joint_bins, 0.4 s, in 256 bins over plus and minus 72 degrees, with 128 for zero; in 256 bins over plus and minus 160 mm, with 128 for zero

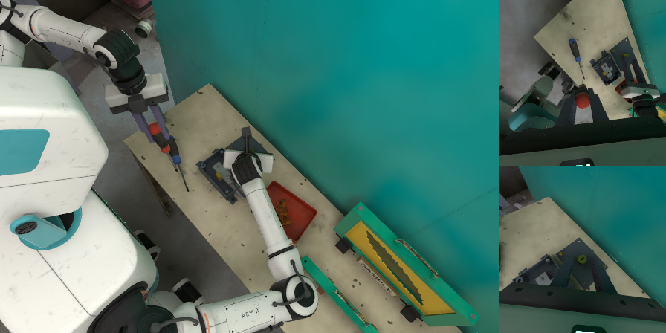R joints 59 29 -73 101 -136 63 33, 552 -10 60, 49 38 -79, 61 -79 0, 42. L joints 102 51 -81 123 -68 87 132, 347 125 243, -2 -26 -97, 84 -53 12, 28. Torso joints 340. Base. Camera 158 -332 1049, 33 26 -91, 69 -72 4

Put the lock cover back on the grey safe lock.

125 123 126 118 124 121 126 84 128 128 128 128 128 128 128 0 128 128 128 128
